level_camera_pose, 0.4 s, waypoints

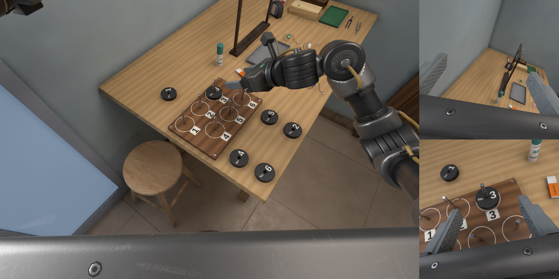R 89 460 499, -56 62 55, 70 0 72, 78. L -261 149 450, 36 7 93, 93 -6 -36, 110. Camera 607, 0 86 51, 100 0 0
R522615375444562555570500572078 L435537363536507593593494464110

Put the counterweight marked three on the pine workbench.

R505634387451578539562500578078
